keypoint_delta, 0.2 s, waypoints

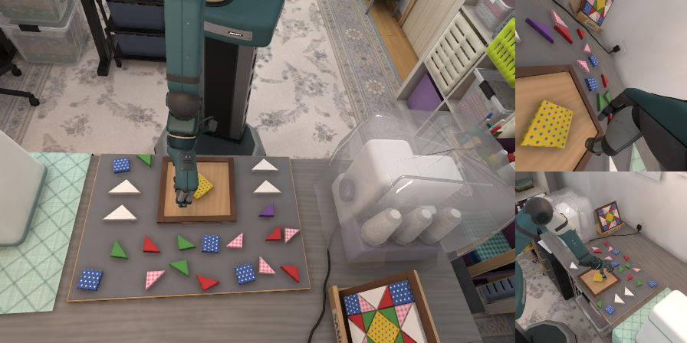R -96 713 379, -28 96 -9, 32 0 -95, 23, tips 15 20 124, 15 73 125, 6 44 74. Base. Camera 782, 12 83 54, 99 -14 0

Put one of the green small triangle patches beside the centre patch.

R443496446544507517522507522t501502500i500499500m500500500 B500500500
